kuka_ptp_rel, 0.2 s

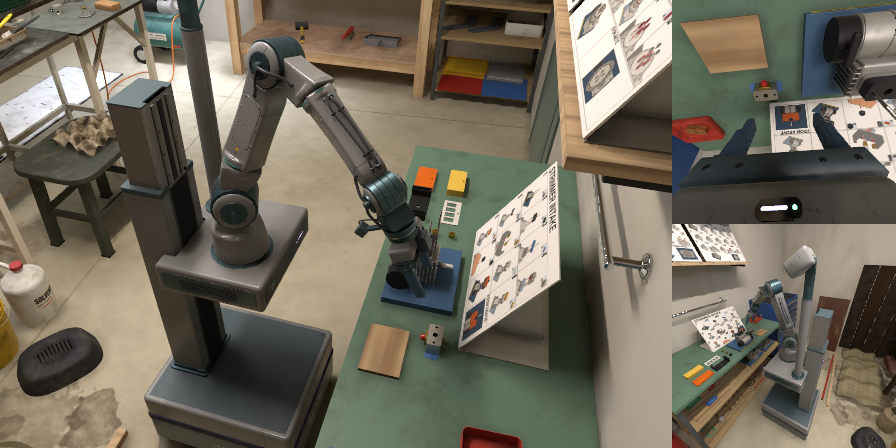R joints -22 15 -45 115 36 36 -47, 552 -118 160, 42 2 -91, -2 100 1, 82. Torso joints 383. Base. Camera 621 -967 987, -23 74 -63, 96 30 0

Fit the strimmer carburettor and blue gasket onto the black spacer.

PTP_REL {A1 7.92, A2 6.25, A3 4.97, A4 -2.13, A5 8.44, A6 -1.09, A7 -9.09}
